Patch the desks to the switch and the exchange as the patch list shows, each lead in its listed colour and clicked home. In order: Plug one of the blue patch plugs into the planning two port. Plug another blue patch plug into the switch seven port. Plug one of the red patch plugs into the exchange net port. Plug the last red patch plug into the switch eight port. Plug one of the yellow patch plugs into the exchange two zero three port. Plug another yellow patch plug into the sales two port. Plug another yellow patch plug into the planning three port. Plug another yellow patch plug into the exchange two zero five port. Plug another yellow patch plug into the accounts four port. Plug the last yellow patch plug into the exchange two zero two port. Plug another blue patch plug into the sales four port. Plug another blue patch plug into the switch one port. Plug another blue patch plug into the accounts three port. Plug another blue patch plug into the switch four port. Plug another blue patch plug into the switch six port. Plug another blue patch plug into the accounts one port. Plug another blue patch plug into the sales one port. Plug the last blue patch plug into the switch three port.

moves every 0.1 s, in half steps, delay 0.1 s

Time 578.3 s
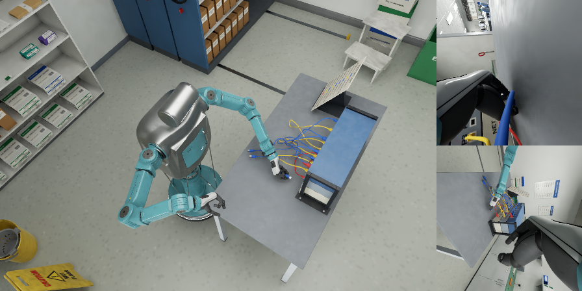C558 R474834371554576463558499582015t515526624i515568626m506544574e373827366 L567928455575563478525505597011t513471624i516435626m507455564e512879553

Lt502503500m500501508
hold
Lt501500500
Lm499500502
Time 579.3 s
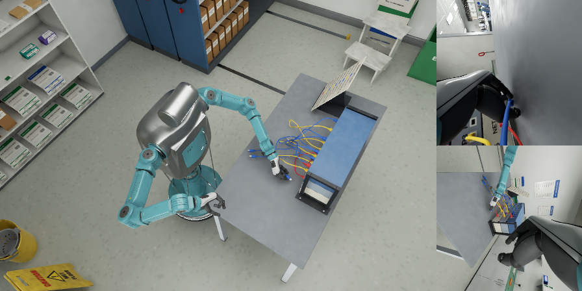C558 R474834371554576463558499582015t515526624i515568626m506544574e373827366 L567926455575562478525504597014t515474624i516433626m506457574e513878554

L500442500
L500448500
L500468500
hold
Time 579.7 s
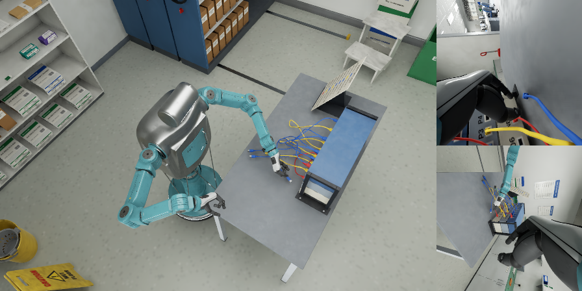C558 R474834371554576463558499582015t515526624i515568626m506544574e373827366 L567916455575562478525504597014t515474624i516433626m506457574e516873556

hold
hold
hold
hold
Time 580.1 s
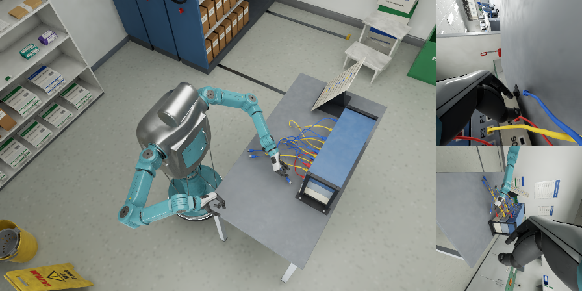C558 R474834371554576463558499582015t515526624i515568626m506544574e373827366 L567916455575563478525504597014t515474624i516433626m506457574e516873556

hold
hold
hold
hold
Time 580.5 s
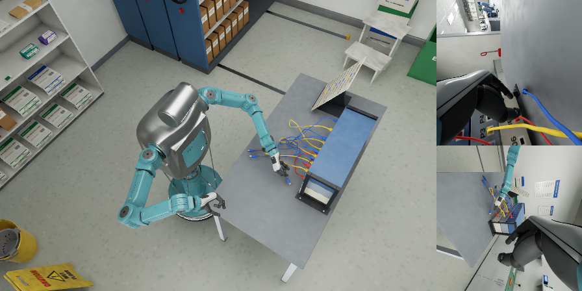C558 R474834371554576463558499582015t515526624i515568626m506544574e373827366 L567916455575563478525505597014t515474624i516433626m506457574e516873556

hold
hold
hold
L500474500
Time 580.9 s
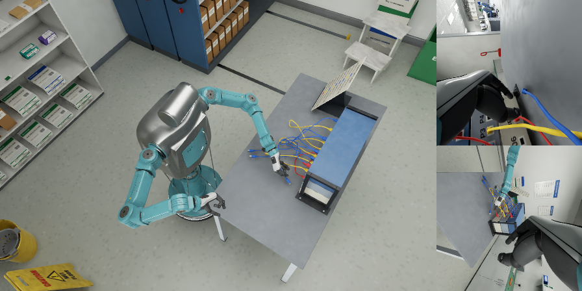C558 R474834371554576463558499582015t515526624i515568626m506544574e373827366 L567916455575563478525505597014t515474624i516433626m506457574e516873556

L500446500
L497426502
L494418506
L489408509
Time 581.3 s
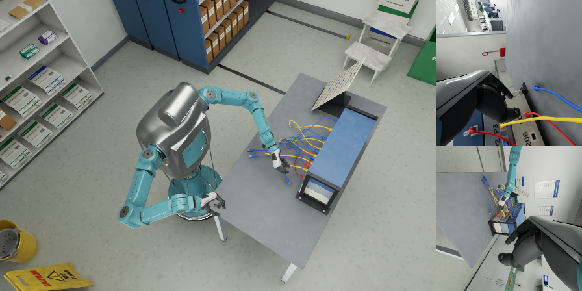C558 R474834371554576463558499582015t515526624i515568626m506544574e373827366 L566902456575562478525505597014t515474624i516433626m506457574e519867558

L484404512
L477402516
L475404517
L475410517
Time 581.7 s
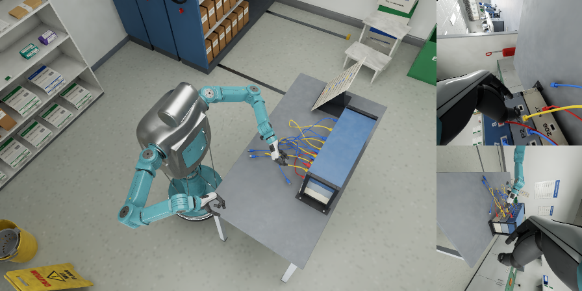C558 R474834371554576463558499582015t515526624i515568626m506544574e373827366 L562881459575562478525505597014t515474624i516433626m506457574e521859562

L477416516
L480424514e509460511
L484432512
L485442511
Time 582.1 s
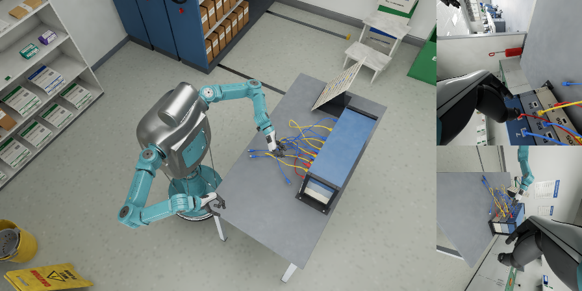C558 R474834371554576463558499582015t515526624i515568626m506544574e373827366 L557865462575562478525505597014t515474624i516433626m506457574e523851565

L487452510
L492472507
hold
hold
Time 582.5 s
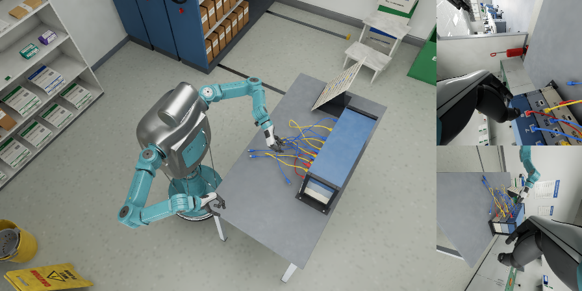C558 R474834371554576463558499582015t515526624i515568626m506544574e373827366 L555858463575563478525504597014t515474624i516433626m506457574e524848565

hold
B504502500
B514506500
B528512499
B540518499
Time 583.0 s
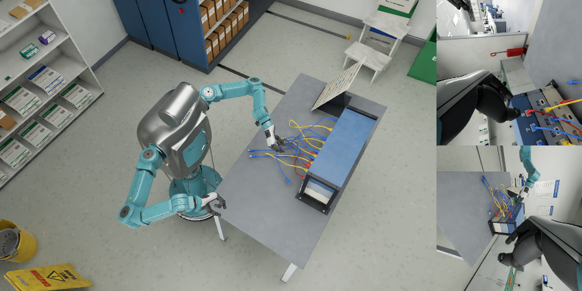C558 R477833370554576463558499582015t515526624i515568626m506544574e379827365 L559858463575562478525505597014t515474624i516433626m506457574e530848564

B548522499
B550522499
B546520500
B537517500
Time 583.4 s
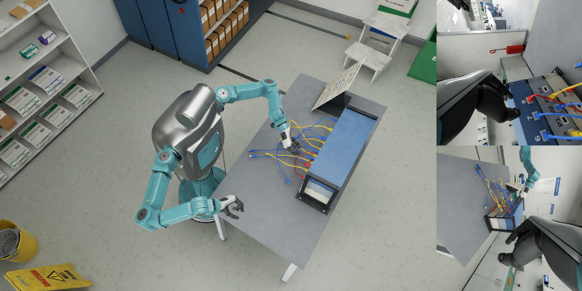C558 R500834365553576463558499582015t515526624i515568626m506544574e402827360 L582858458575563478525505597014t515474624i516433626m506457574e553848559

B525512500
B511505499
hold
hold
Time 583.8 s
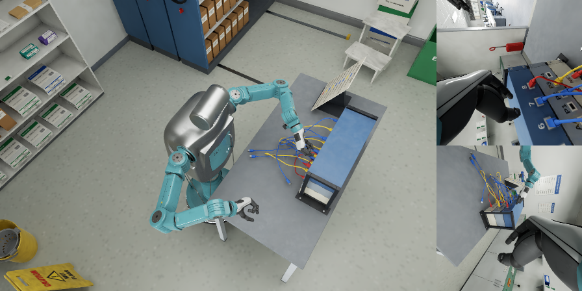C558 R511834363553576463558499582015t515526624i515568626m506544574e409827359 L593859455575563478525505597014t515474624i516433626m506457574e561848557

hold
hold
hold
hold
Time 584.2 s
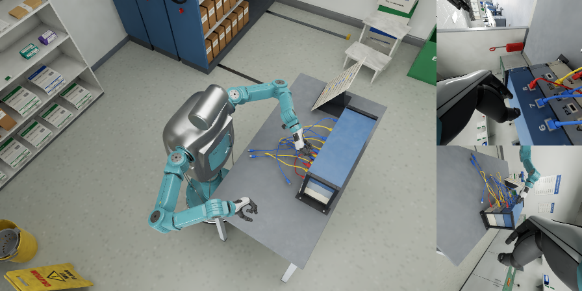C558 R510834363553576463558499581015t515526624i515568626m506544574e409827359 L592858456575563478525505597014t515474624i516433626m506457574e560848558

L497472499
L496446500
L487430501504506502500
L474432503508512502500
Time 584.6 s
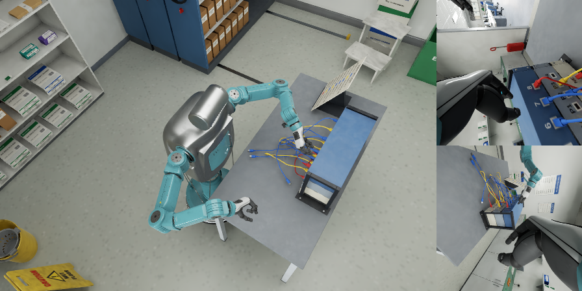C558 R510834363554576463558499581015t515526624i515568626m506544574e409827359 L591851456575563477526504597014t515474624i516433626m506457574e562844555

L463452503514520504500
L455482503519526505500
L453508502522530506500
L453526502523530503500
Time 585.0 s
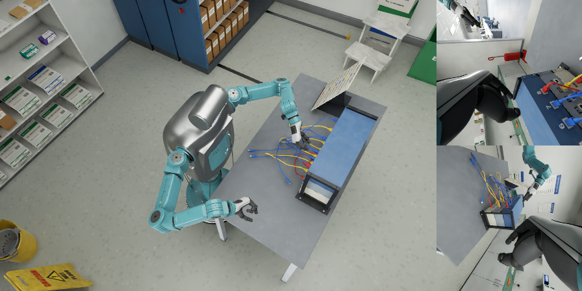C558 R510834363554576463558499581015t515526624i515568626m506544574e409827359 L582843456569567473541495591014t515474624i516433626m506457574e563839553

L454542501523528503500
L459554496523528503500
L464564493522530501500
L467574491521530500500
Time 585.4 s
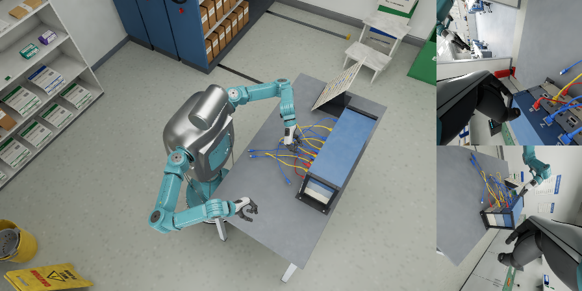C558 R509834363554576463558499581015t515526624i515568626m506544574e409827359 L573853456562573471559481578014t515474624i516433626m506457574e564841551

L470586492521528500500
L473594490522528499500
L479600487520526498500
L484602484517524497500
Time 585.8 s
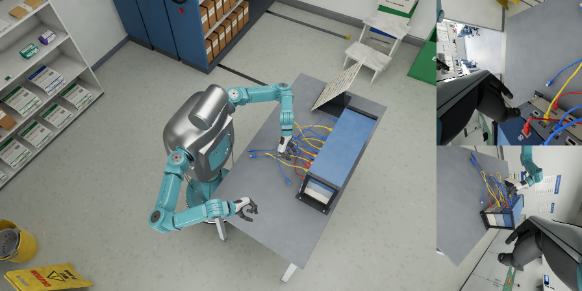C558 R510834363554576463558499581015t515526624i515568626m506544574e409827359 L567872454556577470574470560014t515474624i516433626m506457574e564848547

L488602484516522496500e498530476
L494602485516522496500
L501598486512518497500
L504590484508514498500
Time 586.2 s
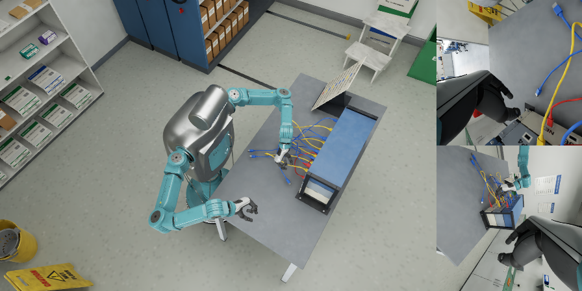C558 R510834363553576463558499581015t515526624i515568626m506544574e409827359 L564894450553579470581462544014t515474624i516433626m506457574e563855541

L510582485505508497500
L511572487503504498500
L512562489
L511550491
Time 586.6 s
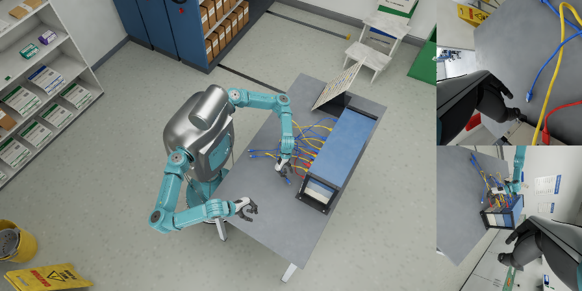C558 R510834363554576463558499581015t515526624i515568626m506544574e409827359 L566911447553580470583459538014t515474624i516433626m506457574e561861538

L507528496
hold
L500500500
hold
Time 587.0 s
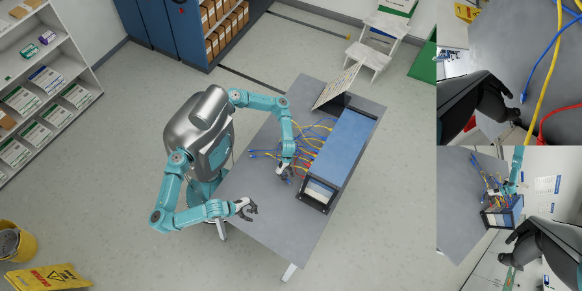C558 R510834363554576463558499582015t515526624i515568626m506544574e409827359 L568916446553580470583459538014t515474624i516433626m506457574e560863537

hold
hold
L498500501
hold
L498500501
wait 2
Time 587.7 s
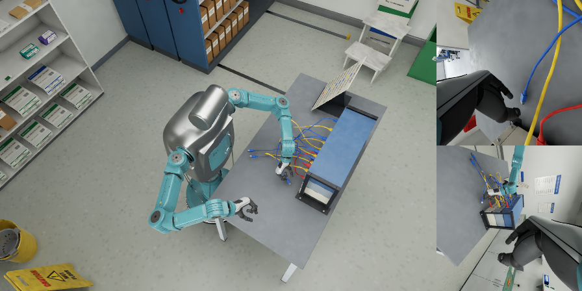C558 R510834363554576463558499581015t515526624i515568626m506544574e409827359 L567916446553580470583459538014t515474624i516433626m506457574e560863537

hold
L500518500
L502536499
L500542500
L500536500
